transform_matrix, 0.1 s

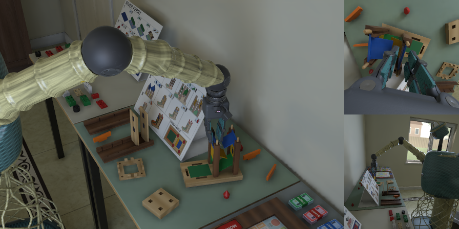R 810 -345 188, 1 0 -100, -97 23 -1, 24. Base. Camera 216 -1400 1140, 31 75 -58, 92 -39 -2
matrix: -0.231 -0.973 0.007 0.810 -0.973 0.231 -0.002 -0.345 0.001 -0.007 -1.000 0.188; gripper: 0.024
base: 0.000 0.000 0.000

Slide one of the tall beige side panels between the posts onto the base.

matrix: -0.222 -0.975 0.006 0.805 -0.975 0.222 -0.001 -0.338 0.000 -0.007 -1.000 0.210
